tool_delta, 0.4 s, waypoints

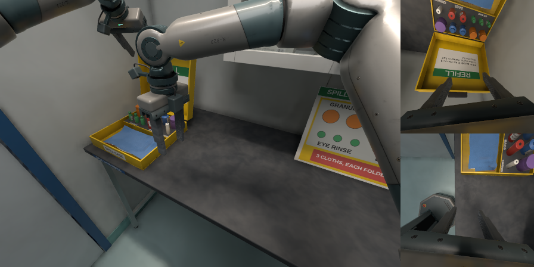R -85 309 372, 0 100 0, 59 0 81, 66. L -228 121 721, 12 75 66, -99 4 13, 93. Base. Head -2 36. Camera 479, 0 59 81, 100 0 0

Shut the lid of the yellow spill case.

R475472495500500504508 L459483504517482519509
